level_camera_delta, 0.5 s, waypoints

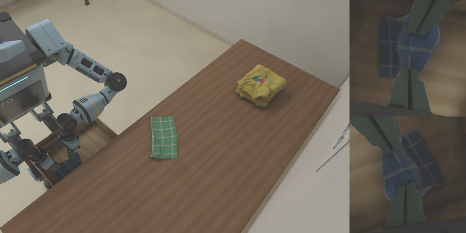R -525 1160 567, 31 94 10, 69 -15 -71, 2. L -479 1160 624, -9 94 -32, -76 14 63, 3. Base. Camera 1903, 3 79 61, 100 -4 0

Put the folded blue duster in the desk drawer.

R478529520501499501499 L479529520502501501499 B500500500
